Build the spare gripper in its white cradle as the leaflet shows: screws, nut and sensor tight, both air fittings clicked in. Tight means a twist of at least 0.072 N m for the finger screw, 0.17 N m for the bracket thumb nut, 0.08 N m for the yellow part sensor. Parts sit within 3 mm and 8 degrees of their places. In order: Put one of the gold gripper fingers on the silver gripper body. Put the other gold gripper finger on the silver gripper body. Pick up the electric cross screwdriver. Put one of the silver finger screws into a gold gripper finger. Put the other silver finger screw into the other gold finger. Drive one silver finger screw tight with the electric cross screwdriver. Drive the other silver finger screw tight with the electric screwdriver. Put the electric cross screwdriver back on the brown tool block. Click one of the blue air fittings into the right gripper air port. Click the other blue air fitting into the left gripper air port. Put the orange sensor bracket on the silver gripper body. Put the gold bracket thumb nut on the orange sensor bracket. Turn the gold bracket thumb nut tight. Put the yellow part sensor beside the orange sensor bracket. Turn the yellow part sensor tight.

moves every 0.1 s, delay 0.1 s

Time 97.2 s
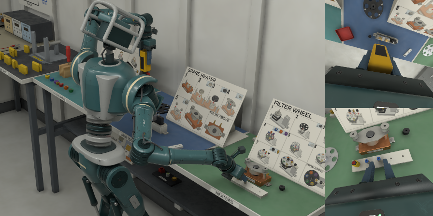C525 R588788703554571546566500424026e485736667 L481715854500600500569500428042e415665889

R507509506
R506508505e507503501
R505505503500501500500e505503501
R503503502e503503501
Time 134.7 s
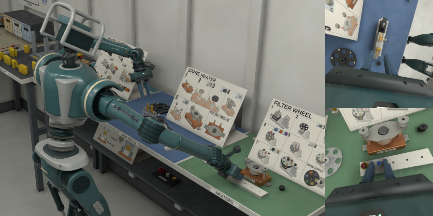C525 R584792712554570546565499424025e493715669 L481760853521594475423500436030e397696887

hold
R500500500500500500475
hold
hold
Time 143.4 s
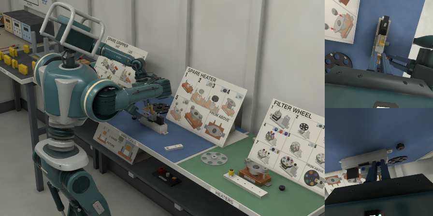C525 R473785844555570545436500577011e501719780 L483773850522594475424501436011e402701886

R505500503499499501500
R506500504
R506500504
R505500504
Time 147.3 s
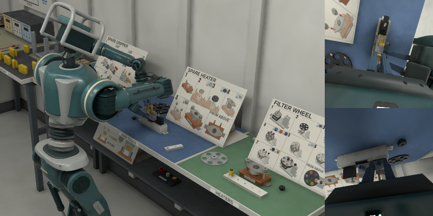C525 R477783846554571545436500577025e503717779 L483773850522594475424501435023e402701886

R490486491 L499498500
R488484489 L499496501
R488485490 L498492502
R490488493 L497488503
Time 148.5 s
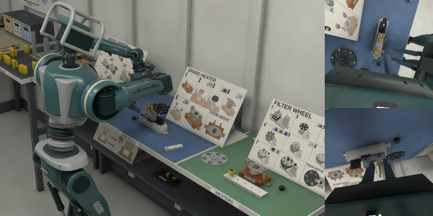C525 R471775841554571545436500577025e502713780 L481761853522594476424501435030e397696887

R507499492502504503506
R515497482505509508500
R525495472508515513500e526508462
R532494465509520516500
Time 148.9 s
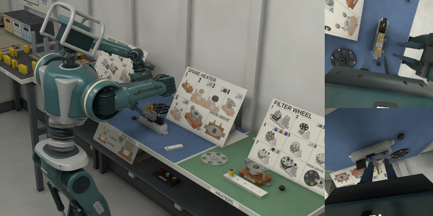C525 R479773832551575542451485586031e509714770 L481761853522594476424501435030e398696887

R534494461510522518500
R534493460510523518500
R534494460509523517500
R534494461508523516500
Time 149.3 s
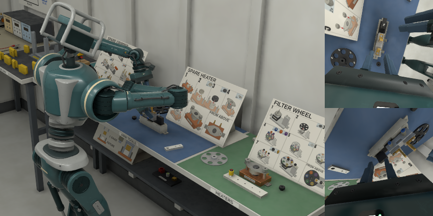C525 R494770814543582537490464593031e520717742 L481761853522594476424501435030e397696887

R535493461507524515500
R535493461507525515500
R534494461507525515500
R534494461506525514500
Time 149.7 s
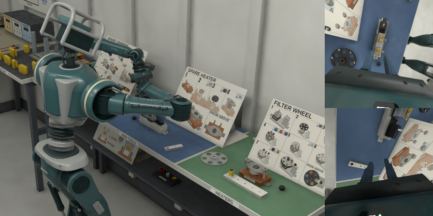C525 R507767799537587532529457585031e520717714 L481761853522594476424501435030e397696887

R535493461505525514500
R534494460505526514500
R534498460505527513500
R534502461504527512500
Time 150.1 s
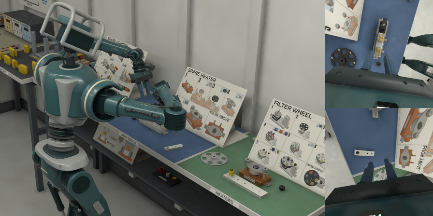C525 R523765781530592525568461562031e513715693 L481761853522594476424501435030e397696887

R534505461503526512500
R534508461503527512500
R534511461502528511500
R535511460501528510500
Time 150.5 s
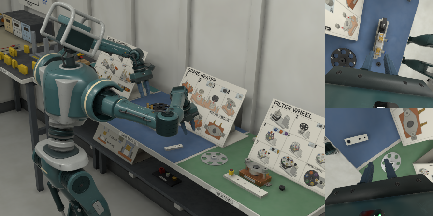C525 R538769764522596518593474526031e506715682 L481761853522594476424501435030e397696887

R534511461501528510500
R534511461501528510500
R534511461500528509500
R534510460499528508500
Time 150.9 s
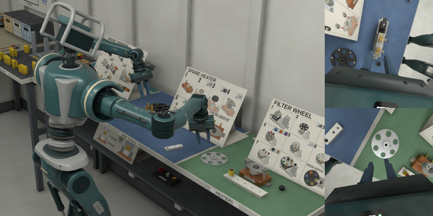C525 R553773747513598512598489484031e503715679 L481761853522594476424501435030e397696887

R534510460498529508500
R534511461497529508500e508500508
R534511461497529507500e510500512
R533510463497528506500e511500514
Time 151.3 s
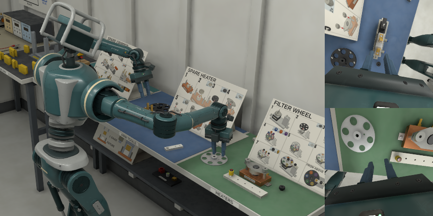C525 R570779727503600504579499438031e506715682 L481761853522594476424501435030e398696887

R526508469497522504500e510503515 Le500497499
R518505479497515502500
R509503489498508501500
R503501497
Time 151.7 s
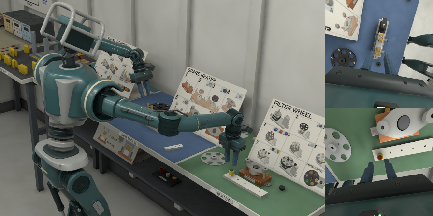C525 R577781719500600500565500424031e509716687 L481761853522594476424501435030e398696887

R501500500
hold
R500500500500500500500
R501503501
R501506501499500501500
R501510502
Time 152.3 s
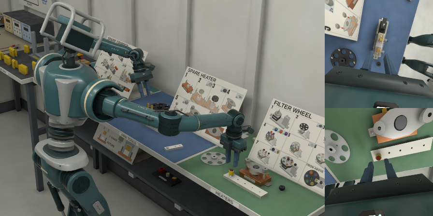C525 R577782719500600500565500424031e510717688 L481761853522594476424501435030e398696887

R501512501
R501514501
R501515501
R500513500
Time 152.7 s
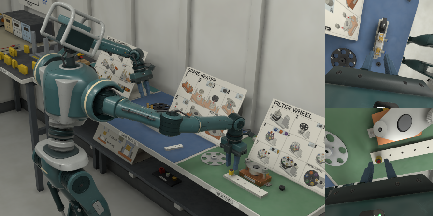C525 R577788720499600499565500424031e511718690 L481761853522594476424501435030e398696887

R500511500
R500508500
R500505500
hold
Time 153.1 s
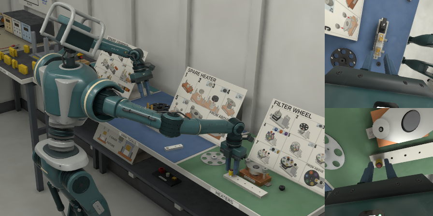C525 R577791720499600499565500424031e511719691 L481761853522594476424501435030e398696887

hold
R500500500499500500469
hold
hold
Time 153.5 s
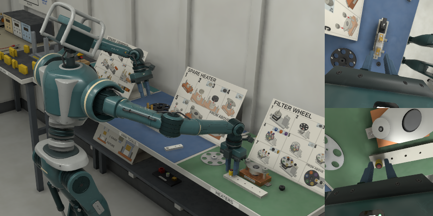C525 R577792720499600498565499424023e511719691 L481761853522594476424501435030e398696887

hold
hold
hold
R500498500 L495500505499494502510
R500496500 L489499510498487504500
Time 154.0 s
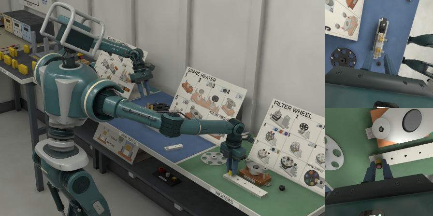C525 R577792720499600498565499424020e511719691 L481761853522594476424501434030e397695887

R500493500 L482499516497480507500
R500490500 L478499519497475509500
R500487500 L477498521497472509500
R500484499 L476498521497471509500
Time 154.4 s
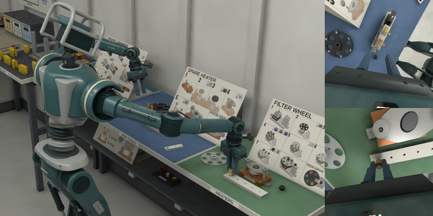C525 R577787720499600498565499424020e511718690 L471760861519596479456489411040e389693889

R500481499 L476499521497471508500e479491502
R499478500 L476499521497471508500
R499473501 L476498522498471508500
R500467500501500500500 L476498522498471508500
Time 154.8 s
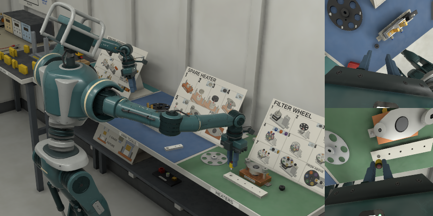C525 R577778720499600499565499424020e510716688 L460759871516597483500483401040e379690890

R500462500 L476498522498471507500
R500459500501500500500 L476499521498471507500
R500466500 L476499521499471507500
R500476500 L476498522499471507500
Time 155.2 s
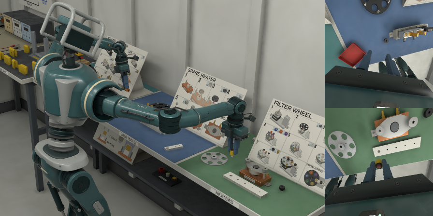C525 R577761720500600500565500424020e510713688 L450759880512598487545483412040e369689891

R500488500 L477498521500471506500
L476499522500470506500e480505500
L476498522500471506500
L477498522500471505500
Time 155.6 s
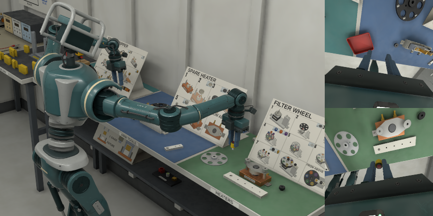C525 R577758720500600500565500424020e510712688 L440758889509599491576487437040e360691890

L477498521500470505500e482510500
L476499521501470505500
L476499522501471504500
L476498522501470504500
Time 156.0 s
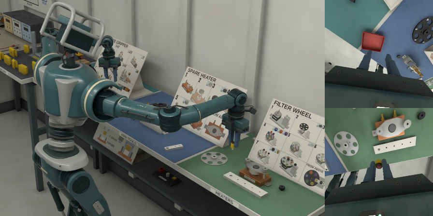C525 R577758720499600500565500424020e510712688 L430757898505600495597494477040e352695890

L476498521502470504500e484510498
L477498520502472503500
L481499517502477503500
L488499512501484502500
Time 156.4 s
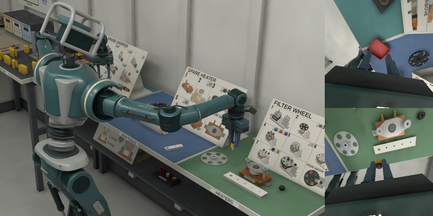C525 R577758720500600500565500424020e510712688 L418756908501600499597499524040e345698889

L494500506501491501500
hold
hold
hold
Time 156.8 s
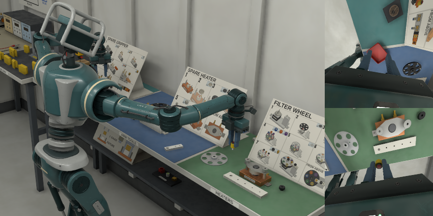C525 R577758720500600500565500424020e510712688 L417756909500600500595500532040e344698888

B500501500
B502503500
B503507500
B505511500
B506515500
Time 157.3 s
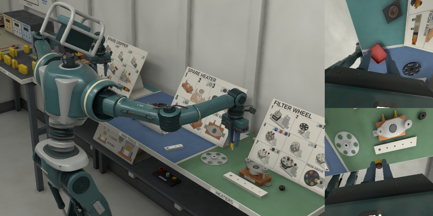C525 R577758722499600500565501424020e509712691 L416756911500600501595500532040e344698891

B508518500
B509521500
B511523500
B512526500
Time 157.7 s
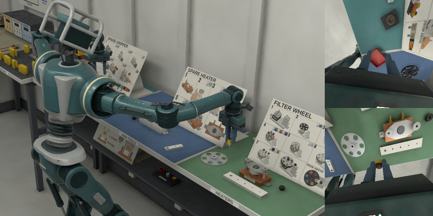C525 R574758731499600500565500424020e507712701 L414756920500600501595500531040e341698901

B513529500
B514531500
B515533500
B515535500
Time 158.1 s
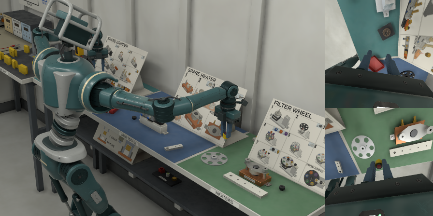C525 R570758744500600500565500424020e503712715 L410756934500600501595500532040e337698915

B516536500
B517537501
B517538501
B517538500
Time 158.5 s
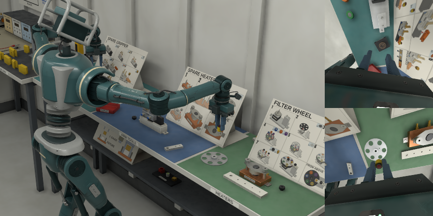C525 R565758764499600500565500424020e498712732 L404756953500600500595500532040e332698932

B517538500
B517538500
B516537500
B516536500
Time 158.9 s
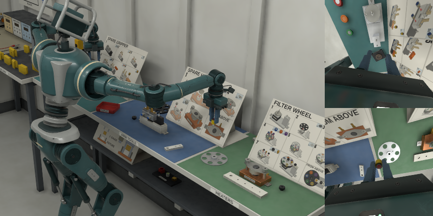C525 R560758780500600500565500424020e493712750 L400756969500600500595500532040e327698950

B515535500
B515533500
B514530500
B513528500
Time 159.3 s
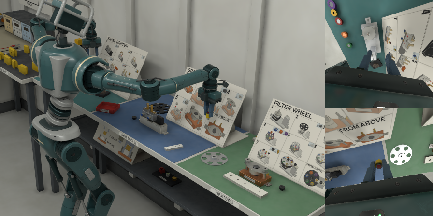C525 R556758795500600500565500424020e488712765 L395756985500600500595500532040e322698965

B511526500
B510523500
B509520500
B508517500
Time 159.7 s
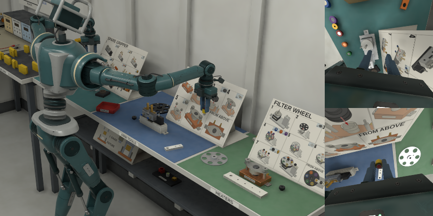C525 R552758807500600500565500424020e485712776 L392756996500600500595500532040e319698976

B506514500
B504510500
B503506500
hold
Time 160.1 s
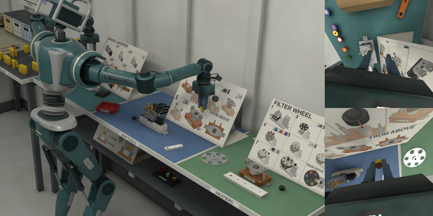C525 R551758813500600500565500424020e484712781 L390756999500600500595500532040e318698981

hold
hold
hold
hold
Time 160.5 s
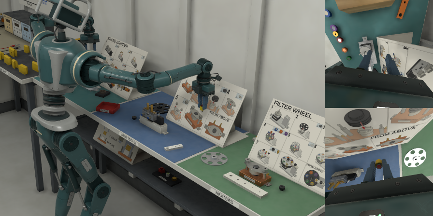C525 R551758813500600500565500424020e484712781 L390756999500600501595500532040e318698981

L500495500
L500488500
L500482504
L501480509
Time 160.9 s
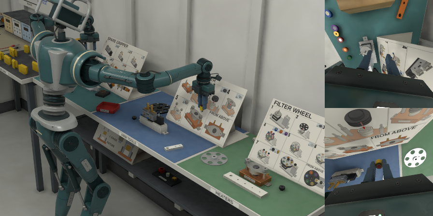C525 R551758813500600500565500424020e484712782 L390753999500600501595500532040e318697981

L502484519
L504489530
L505495539
L506498545
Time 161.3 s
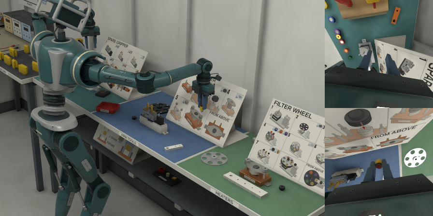C525 R551758813500600500565500424020e484712782 L392746999500600500595500532040e324695982

L506500548
L506502548
L505508543
L504516535
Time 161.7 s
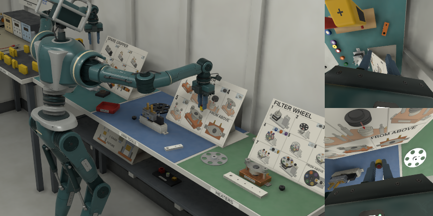C525 R551758813500600500565500424020e484712782 L394747999500600499595500532040e338695985

L503527524
L502537515
L501545507e506516503
L501548503e504515502
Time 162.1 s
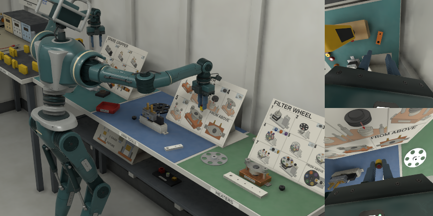C525 R551758813500600500565500424020e484712782 L395763999500600500595500532040e345701986

L501550500
L500548500
L500538500
L500526500
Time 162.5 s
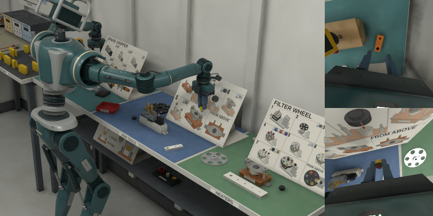C525 R551758813499600500565500424020e484712782 L395781999500600500595500531040e348709987

L500513500
L500504500
hold
hold
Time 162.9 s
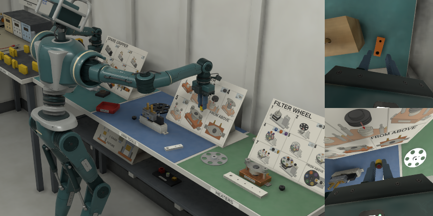C525 R551758813500600500565500424020e484712782 L395786999500600500595500531040e348711987

L499502500
L499505500
L499510500
L499512501
L499513500
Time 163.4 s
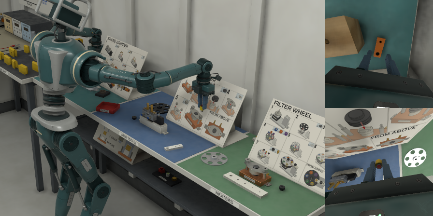C525 R551758813500600500565500424020e484712782 L394789999500600500595500531040e349713987

L499513500
L500512500
L500510500
L500507500
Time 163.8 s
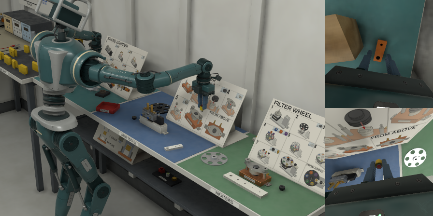C525 R551758813500600500565500424020e484712782 L394795999500600500595500531040e350715987

L500505500
L501502500
hold
hold
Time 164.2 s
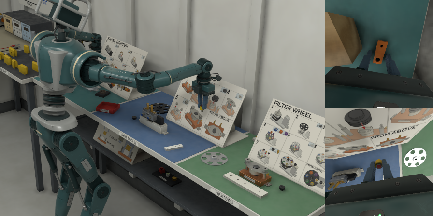C525 R551758813500600500565500424020e484712782 L394796999500600500595500531040e350716987

L500500500500500500460
hold
hold
hold
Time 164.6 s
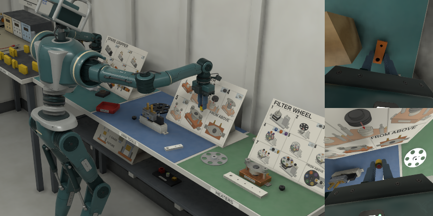C525 R551758813500600500565500424020e484712782 L394796999500600500595500531025e350716987

hold
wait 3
L500498500
L500495500
L499489500
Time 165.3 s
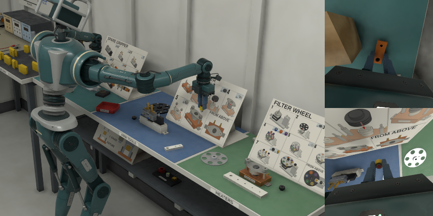C525 R551758813500600500565500424020e484712782 L394796999500600500595500531024e350716987

L499483500
L500474500
L500466500
L500460500
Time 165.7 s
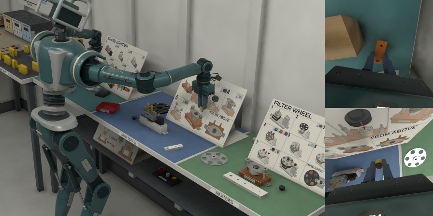C525 R551758813500600500565500424020e484712782 L394785999500600501595500531024e347710987

L500457500
L499456499
L499456499
L500457497
